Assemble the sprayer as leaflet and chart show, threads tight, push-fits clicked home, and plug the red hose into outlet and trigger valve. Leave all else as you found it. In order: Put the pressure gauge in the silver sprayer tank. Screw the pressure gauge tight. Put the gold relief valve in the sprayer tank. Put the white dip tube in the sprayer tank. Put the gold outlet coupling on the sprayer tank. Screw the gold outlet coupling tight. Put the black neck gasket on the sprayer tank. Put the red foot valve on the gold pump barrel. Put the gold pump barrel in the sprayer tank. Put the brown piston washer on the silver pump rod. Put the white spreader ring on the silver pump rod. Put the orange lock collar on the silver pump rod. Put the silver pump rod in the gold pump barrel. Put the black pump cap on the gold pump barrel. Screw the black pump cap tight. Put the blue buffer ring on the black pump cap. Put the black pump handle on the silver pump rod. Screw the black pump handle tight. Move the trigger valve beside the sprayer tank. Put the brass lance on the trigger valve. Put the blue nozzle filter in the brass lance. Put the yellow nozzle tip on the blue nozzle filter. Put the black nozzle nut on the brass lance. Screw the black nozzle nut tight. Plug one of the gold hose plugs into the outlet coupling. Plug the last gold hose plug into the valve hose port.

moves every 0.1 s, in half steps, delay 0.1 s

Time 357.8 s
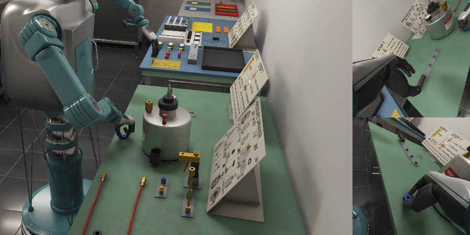C529 R456715594494598516582496557008t515529624i515561625m506544572e435640505 L474657704500600500418500558040t515481624i524426625m507425625e395576739

Rm500500497
Rm500500497
R500492500
R500480500i501492498m500500497e510486495
R500476500
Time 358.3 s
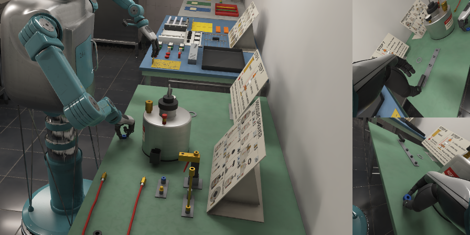C529 R456715594494598516582496557008t515530624i515561625m507544568e435640504 L474657704500600500418500558040t515481624i524426625m507425625e395576739

hold
R500496500m500500497
hold
Rt501505499i501494499
R500476500t500504499i500496499m500500502
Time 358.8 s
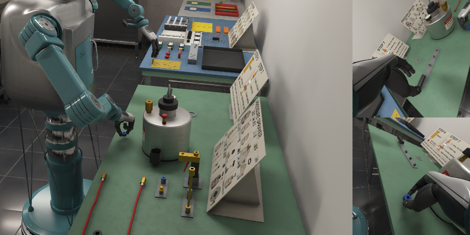C529 R456712594494598517582496557008t515530624i515561626m507544564e436638504 L474657704500600500418500558040t515481624i524426625m507425625e395576739

R500434500m500500503
R514404505m500500504e531450488
R537394516e550438503
R556394525t500505499i501494498e558432514
R563394529t500504499i501495498e557428521
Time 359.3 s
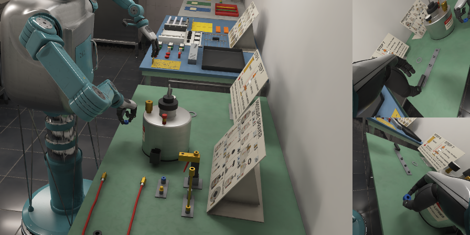C529 R459694595494598517582495557008t515530624i515562626m507544567e442628502 L474657704500600500418500558040t515481624i524426625m507425625e395576739

R562394528e550426520
R552392524i501496499e540424519
R543394518e532424513
R534398510e521426506
R532410495500504500500e508436494
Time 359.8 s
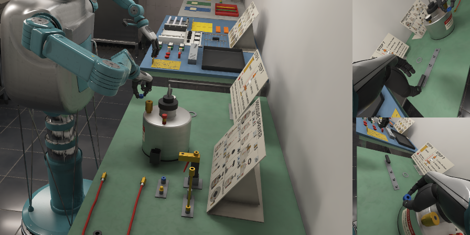C529 R474665602494598517582496557009t515529624i516562625m507544567e454609507 L474657704500600500418500558040t515481624i524426625m507425625e395576739

R533426473500510500500e494448480
R535444454500516500500e482460469
R536458444500518500500
R534464441501520501500
R531466444500520500500
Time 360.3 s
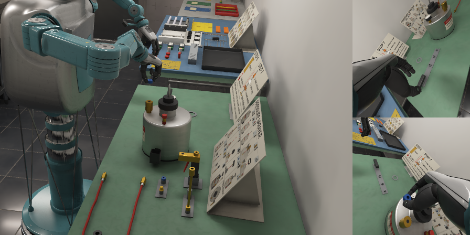C529 R483647594496598517588496548009t515529624i516562625m507544567e452596501 L474657704500600500418500558040t515481624i524426625m507425625e395576739

R534466449500520500500
R547466456500522500500
R558474461500520500500
R567486470500518500500e501486501
R555496480500512500500
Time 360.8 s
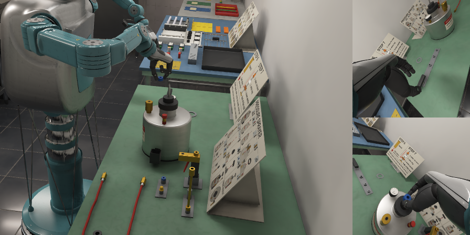C529 R495638581499598518595496531009t515529624i516562625m507544567e447591495 L474657704500600500418500558040t515481624i524426625m507425625e395576739

R527500492
hold
hold
hold
hold
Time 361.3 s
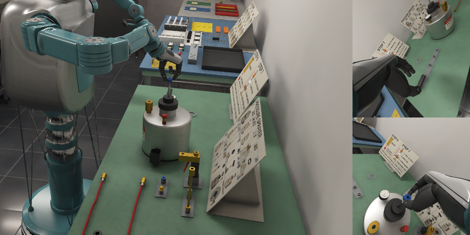C529 R502638578499598518597496526009t515529624i516562625m507544567e448590496 L474657704500600500418500558040t515481624i524426625m507425625e395576739

R499512499
R497522500
hold
R500506500
hold
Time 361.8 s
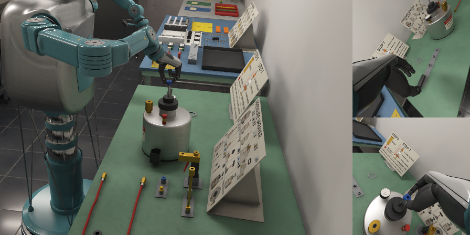C529 R502641578499598518597496526009t515529624i516562625m507544567e448592496 L474657704500600500418500558040t515481624i524426625m507425625e395576739

R500500500
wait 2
R500504500
R500510500
R500514500
R500516500
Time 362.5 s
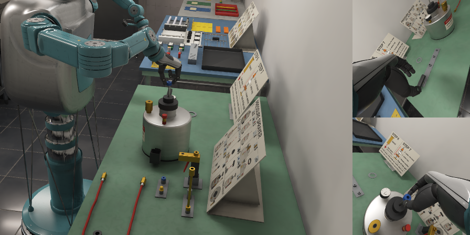C529 R502642578499598518597496526009t515529624i516562625m507544567e448592496 L474657704500600500418500558040t515481624i524426625m507425625e395576739

R500516500t501504499i500496499m500500501
R500514500
hold
hold
hold
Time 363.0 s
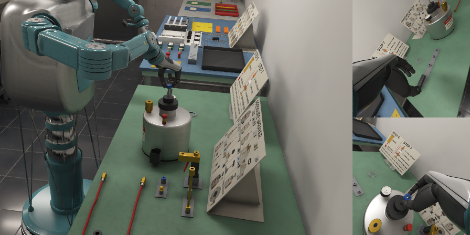C529 R502645578499598518597496526008t516530624i515562625m507544568e448594496 L474657704500600500418500558040t515481624i524426625m507425625e395576739

hold
R501524499502500504500
R503546500502500507500
R503542500502500507500
R500524500
R500516500
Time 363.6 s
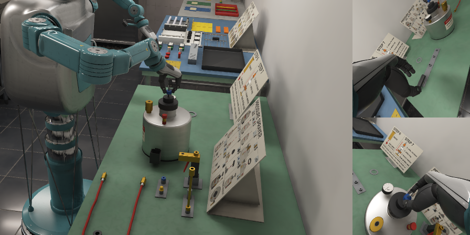C529 R502652578496598519597499526008t516530624i515562625m507544568e448598497 L474657704500600500418500558040t515481624i524426625m507425625e395576739

R500514500
R500510500
hold
hold
Rt500503499
Rt500501500i500499500
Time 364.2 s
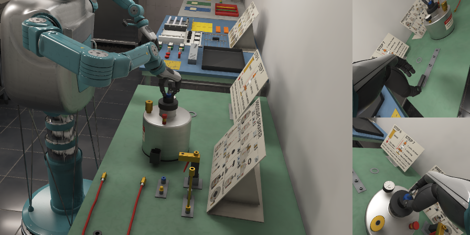C529 R502655578495598519597499526008t516530624i515562625m507544568e448600497 L474657704500600500418500558040t515481624i524426625m507425625e395576739

Rt500499500i500501500
Rt500498500i500501500
Rt500498500i500502500
Rt500497500i500503500
Rt500494500i500507500m500500501
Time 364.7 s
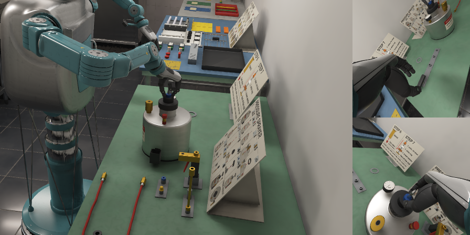C529 R502655578495598519597499525011t516528624i515563626m507544568e448600497 L474657704500600500418500558040t515481624i524426625m507425625e395576739

Ri500507500m500499503
Rm500499504
Rt499499500
R501498499m499500503
R501480496
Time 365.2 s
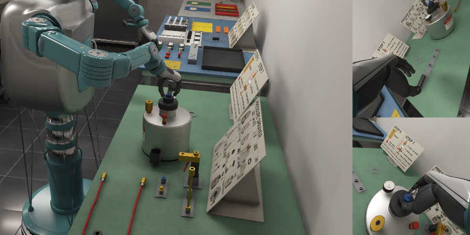C529 R502655578495598519597499525020t516522624i515571626m507543572e448600497 L474657704500600500418500558040t515481624i524426625m507425625e395576739

R503462491e496474493
R501454490e494468492
R501454490
R502454489
R502458489
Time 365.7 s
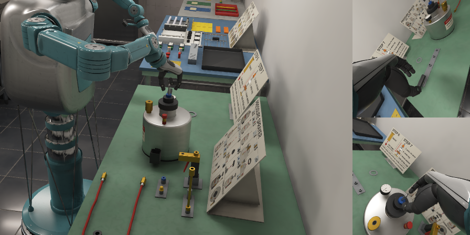C529 R502646576496598520597499525020t515522624i515572626m506543574e447594495 L474657704500600500418500558040t515481624i524426625m507425625e395576739

R500474494
R500490500
hold
hold
R484498479499498499500
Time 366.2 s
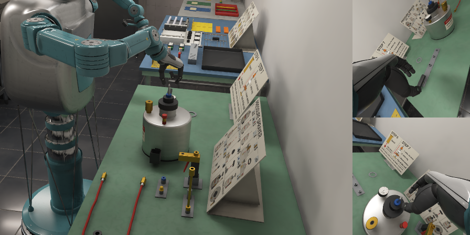C529 R503640575495598519597499525020t515522624i515572626m506543574e446591494 L474657704500600500418500558040t515481624i524426625m507425625e395576739

R468500459496496499500
R454518441496496499500
R446538432493494499500
R441546428493494499500
R441546428493494499500e421510453
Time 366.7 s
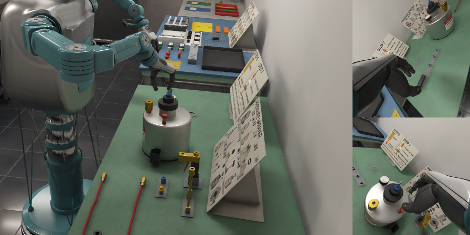C529 R494644563496599516596499529020t515522624i515572626m506543574e436593485 L474657704500600500418500558040t515481624i524426625m507425625e395576739

R441548428493494499500
R444546428493494499500
R450548425493494499500
R457546424493494499500
R455548422493494499500
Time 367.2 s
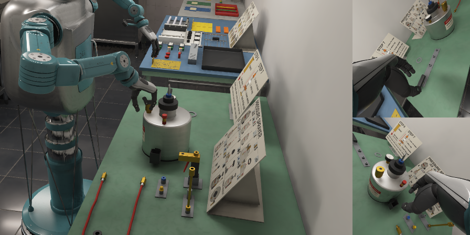C529 R479656543498600509594499534020t515522624i515572626m506543574e412597474 L474657704500600500418500558040t515481624i524426625m507425625e395576739

R451548421493494499500
R442548424493494499500
R437546427493494499500
R430546434493494499500
R432542444493496499500
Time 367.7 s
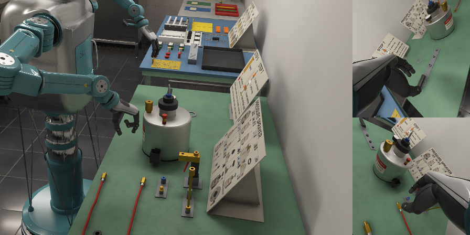C529 R465669523499600503592500539020t515522624i515572626m506543574e388596471 L474657704500600500418500558040t515481624i524426625m507425625e395576739

R457526467496498499500
R484510491
Re496506499
hold
hold
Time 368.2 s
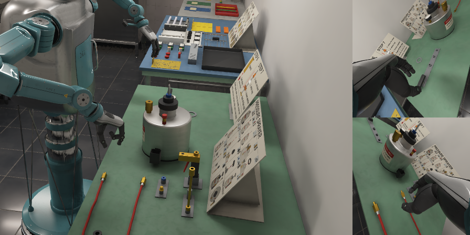C529 R455675515500600500591500541020t515522624i515572626m506543574e378594472 L474657704500600500418500558040t515481624i524426625m507425625e395576739

B500498500
B500490500
B500475500
R500502494 B500461500
B500454500
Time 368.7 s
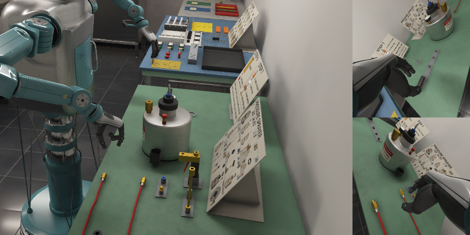C529 R455674511500600499591500541020t515522624i515572626m506543574e377595467 L474658700500600499418501558040t515481624i524426625m507425625e395576734

B500455499
B500465499
B500482500
hold
hold
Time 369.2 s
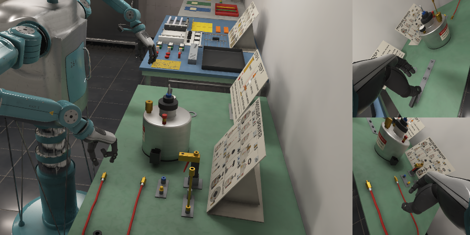C529 R453675489500600500591500541020t515522624i515572626m506543574e375595446 L472657678500600500419500558040t515481624i524426625m507425625e393576714

hold
hold
hold
hold
L504506504500498500500t500501500i500499500m500499500
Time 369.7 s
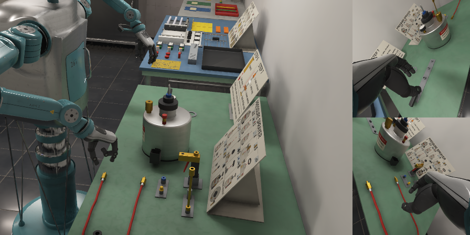C529 R453675490500600500591500541020t515522624i515572626m506543574e375595447 L472657679500600500418500558040t515481624i524426625m507425625e393576715

L525530518500488500500
L549558532500476500500
L562574542500472500500
L564576543500470500500
L562574545501470499500
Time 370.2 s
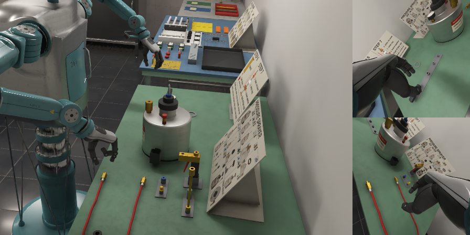C529 R453675490500600500591500541020t515522624i515572626m506543574e375595447 L481668685500600500411500546041t515481624i524425625m507425625e401583716

L562572545501470499500
L562574545501470499500
L564574543501470499500
L558576541501474499500
L548570534501478499500
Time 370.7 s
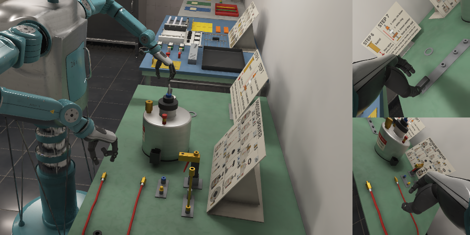C529 R453675490500600500591500541020t515522624i515572626m506543574e375595447 L497688697500600499402500520041t515481624i524425625m507425625e415600715

L528544520501486499500
L510516510
hold
hold
hold
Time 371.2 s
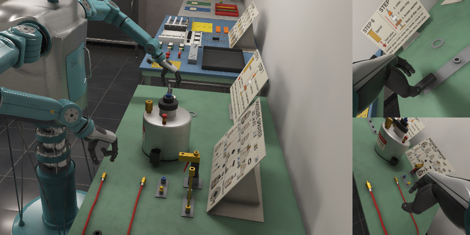C529 R453675490500600500591500541020t515522624i515572626m506543574e375595447 L503698701500600500400500510041t515481624i524425625m507425625e420609713

hold
L501498501
hold
L501500501
hold
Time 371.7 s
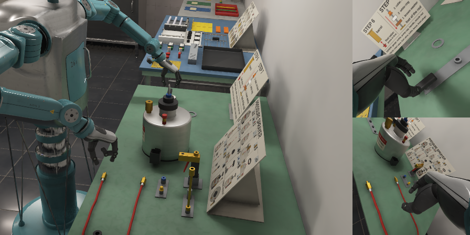C529 R453675490500600500591500541020t515522624i515572626m506543574e375595447 L504698702501600500400501510041t515481624i524425625m507425625e420609713

hold
L500520500
L497540500
L499544499499500501500
L499538501
L500532500
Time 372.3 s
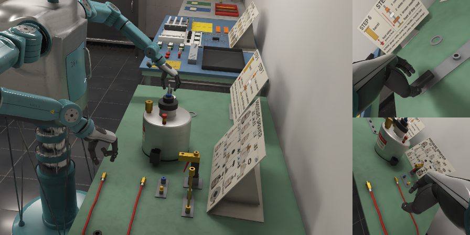C529 R453675490500600500591500541020t515522624i515572626m506543574e375595447 L503704701500600499400500510041t515481624i524425625m507425625e422613711

L499528499
L500518500
hold
hold
hold
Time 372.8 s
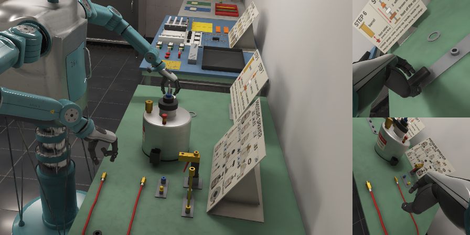C529 R453675490500600500591500541020t515522624i515572626m506543574e375595447 L503710701500600499400500510041t515481624i524425625m507425625e424617710

Lt500495500i500505500m500504500
hold
Li500505500m500504500
Lt500497500i500505500m500504500
Lt500497500i500505500m500504500
Lt500497500i500505500m500504500
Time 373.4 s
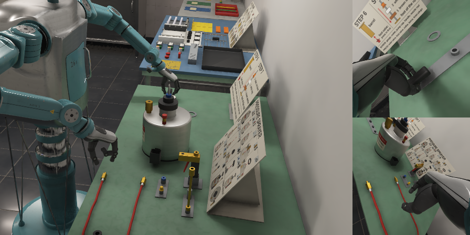C529 R453675490500600500591500541020t515522624i515572626m506543574e375595447 L503710701500600499400500510030t515476624i524432625m507430625e424617710

Lt500497500i500505500m500504500
Lt500497500i500505500m500504500
Lt500496500i500505500m500504500
Lt500501500i500499500m500504500
Li500499499m500502500
Lt500494499i499505499
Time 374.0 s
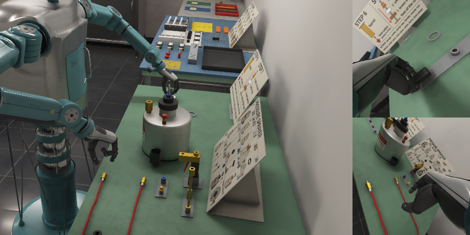C529 R453675490500600500591500541020t515522624i515572626m506543574e375595447 L503710701500600499400500510022t515473624i524437626m507436625e424617710

Lt501487497i499508498m500504498
Lt501483496i499510498m499507497
Lt501485496
Lt501485496i498510497m499507497
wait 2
L499484501
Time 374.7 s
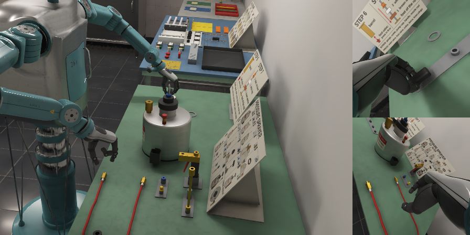C529 R453675490500600500591500541020t515522624i515572626m506543574e375595447 L503710701500600499400500510019t515471624i524438626m506437625e424617710

L499472501
L500476500
hold
hold
hold
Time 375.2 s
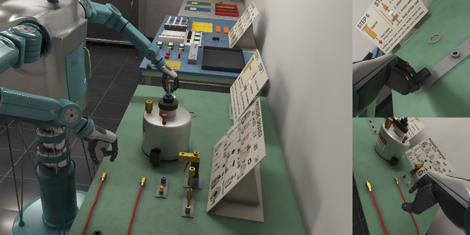C529 R453675490500600500591500541020t515522624i515572626m506543574e375595447 L503706702500600499400500510019t515472624i524438626m506437625e423614711

L500500500
L500492500
L500454500
L501412501
L500392500
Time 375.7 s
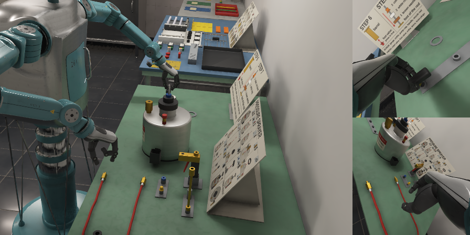C529 R453675490500600500591500541020t515522624i515572626m506543574e375595447 L503699702500600499400500510019t515472624i524438626m506437625e422612712

L498394493
L501406479
L500420459500498500500
L498438432500494500500
L497452412499494501500
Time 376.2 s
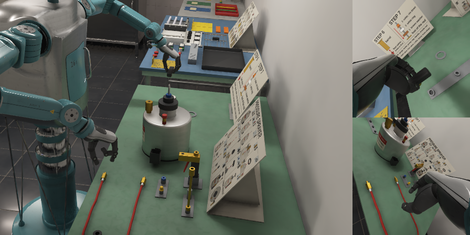C529 R453675490500600500591500541020t515522624i515572626m506543574e375595447 L503674695500600500400500508019t515472624i524438626m506437625e415598715

L500460401499494501500
L500464398499492501500m500506498
L498464397500492500500
L498462397500494500500e546528483
L500462398499494501500
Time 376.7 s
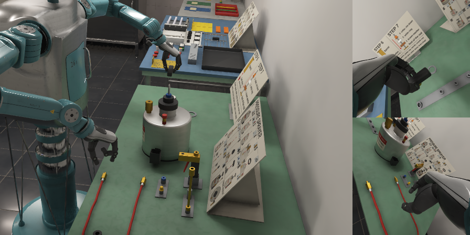C529 R453675490500600500591500541020t515522624i515572626m506543574e375595447 L503664669500600500400500502019t515472624i524438626m506437625e420602714

L500462398499494501500
L498464400500492500500
L500462398500492500500
L501462397500494500500
L501464397500494500500
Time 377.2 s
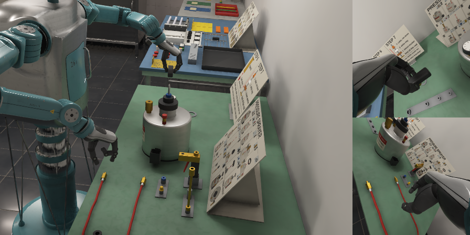C529 R453675490500600500591500541020t515522624i515572626m506543574e375595447 L503654641500600499400500495019t515472624i524438626m506437625e437612705

L498464400499492501500e581518422
L495464400499492501500e579508415
L494462398500494500500
L497462398500494500500
L498462397500494500500e563470403
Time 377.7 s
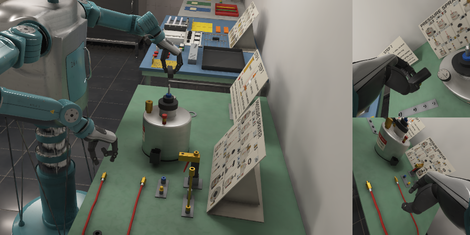C529 R453675490500600500591500541020t515522624i515572626m506543574e375595447 L503644614500600498401500488019t515472624i524438626m506437625e459617683

L498462397500494500500e558438409
L498462400499494499500e548426414
L497466401497492500500e538422410
L497476410499494501500e526428417
L499488425500496500500e515444429
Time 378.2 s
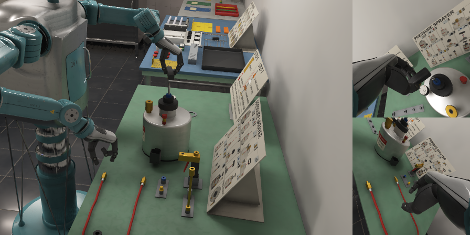C529 R453675490500600500591500541020t515522624i515572626m506543574e375595447 L502634587500600498402499482019t515472624i524438626m506437625e474602658

L500496456e506470459
L500498486e501490487
L500498500497500500500
hold
L500502500
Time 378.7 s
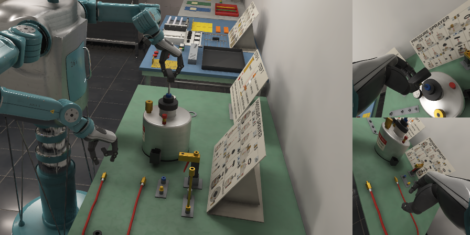C529 R453675490500600500591500541020t515522624i515572626m506543574e375595447 L502633579500600497402499480019t515472624i524438626m506437625e476594648

L500510500e500498500
L500518500e500498503
L500514500e500498503
Lt503484496i499511497m500505499
hold
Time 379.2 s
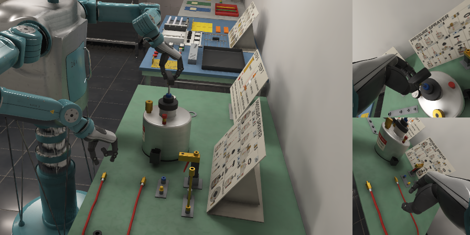C529 R453675490500600500591500541020t515522624i515572626m506543574e375595447 L502636579500600497402499480019t515472624i524438626m506437625e476594649

hold
hold
L500504500498500496500
L500508500497500494500
L500510500
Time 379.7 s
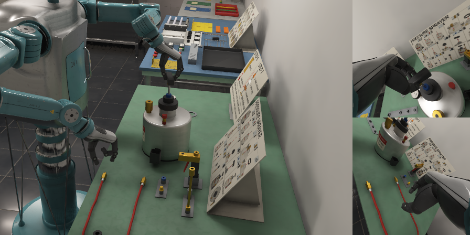C529 R453675490500600500591500541020t515522624i515572626m506543574e375595447 L502637579502600496402501480019t515472624i525439626m506437626e476595649

L500510500
hold
hold
hold
L500504500500544500500t503477492i497514494m499509496
